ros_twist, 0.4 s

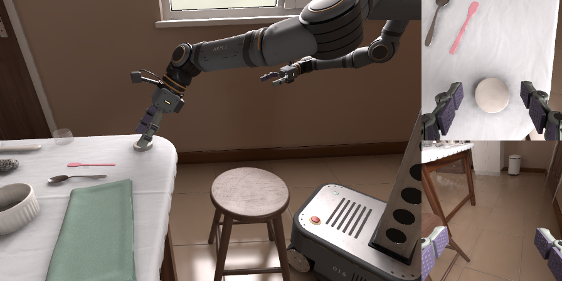R 548 -95 719, 46 85 -26, 87 -48 -5, 106. L 459 656 755, 31 53 -79, 87 -50 0, 76. Camera -100 970 1054, 62 -63 -46, -73 -68 -4

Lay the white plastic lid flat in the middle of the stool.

right_twist: {linear: {x: 0.000, y: 0.000, z: 0.000}, angular: {x: 0.00, y: 0.00, z: 0.00}}
right_gripper: {position: 0.106}
left_twist: {linear: {x: 0.001, y: 0.001, z: -0.025}, angular: {x: 0.00, y: 0.00, z: 0.00}}
left_gripper: {position: 0.076}
